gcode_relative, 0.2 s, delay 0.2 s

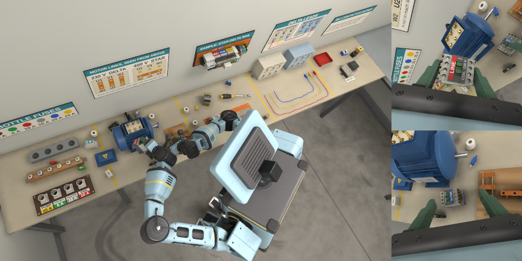R 548 -14 152, 68 -6 -73, -25 -95 -16, 86. L 612 104 289, 72 -18 -67, -69 0 -73, 64. Base. Camera 288 452 1560, 12 -40 -91, -82 -55 14

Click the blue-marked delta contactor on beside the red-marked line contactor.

T1 G91 G1 X5.7 Y7.6 Z-13.7 A-0.9 B-0.4 C-0.5 S86.0
T2 G91 G1 X0.0 Y0.0 Z0.0 A0.0 B0.0 C0.0 S52.6
